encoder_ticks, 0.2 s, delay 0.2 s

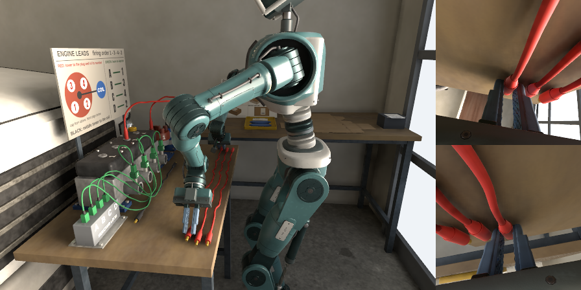R joints 65 53 -121 107 40 -94 -13, 305 -407 19, 0 -71 -70, 100 0 0, 13. L joints 70 41 -128 107 50 -95 -3, 306 346 18, 0 70 -71, -100 0 0, 13. Torso joints 448. Base. Camera 117 1041 512, 13 -94 -31, -99 -13 -2
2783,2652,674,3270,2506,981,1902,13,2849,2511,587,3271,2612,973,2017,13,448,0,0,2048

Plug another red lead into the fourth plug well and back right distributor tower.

2875,2811,747,3436,2553,977,1904,0,2979,2684,651,3472,2653,969,2038,0,448,0,0,2048
